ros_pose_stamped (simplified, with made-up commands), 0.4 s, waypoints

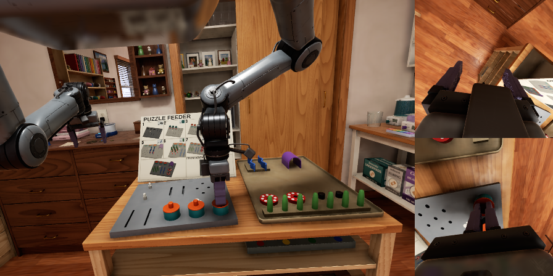R 213 -159 61, 0 0 -100, -100 2 0, 12. L 543 326 193, 28 8 -96, 30 -95 1, 94. Base. Camera -300 -103 361, 97 -6 -23, -8 -99 -8
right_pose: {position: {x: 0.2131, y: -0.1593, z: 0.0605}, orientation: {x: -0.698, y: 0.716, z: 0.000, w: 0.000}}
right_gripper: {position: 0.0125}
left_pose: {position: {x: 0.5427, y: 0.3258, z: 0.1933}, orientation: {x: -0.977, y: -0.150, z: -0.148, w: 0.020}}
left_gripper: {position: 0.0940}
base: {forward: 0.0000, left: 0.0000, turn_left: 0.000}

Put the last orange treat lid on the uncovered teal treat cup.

right_pose: {position: {x: 0.2130, y: -0.1592, z: 0.0595}, orientation: {x: -0.698, y: 0.716, z: 0.000, w: 0.000}}
right_gripper: {position: 0.0225}
left_pose: {position: {x: 0.5424, y: 0.3261, z: 0.1935}, orientation: {x: -0.977, y: -0.150, z: -0.148, w: 0.020}}
base: {forward: 0.0001, left: 0.0001, turn_left: 0.000}
